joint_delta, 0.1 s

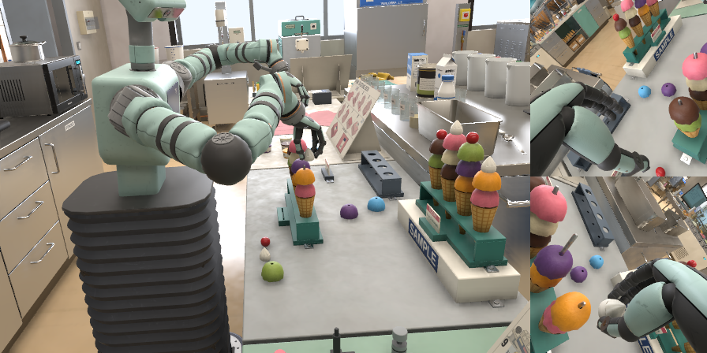R joints 60 63 -42 128 91 -93 71, 443 -142 1045, 0 0 -100, 87 50 0, 21, tips 13 21 104, 18 54 105, 3 55 105. L joints 63 89 -45 125 110 -66 52, 435 218 1094, -9 -18 -98, -90 43 0, 59, tips 13 -4 105, 18 -74 105, 4 -75 106. Torso joints 274. Base. Camera 317 -1215 1398, 1 94 -35, 100 -3 -6

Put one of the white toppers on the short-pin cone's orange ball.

R501488489507486495518485t501513497i499491497m500496498 L500500500500500501499499t500500500i500500500m500500500 B500500500
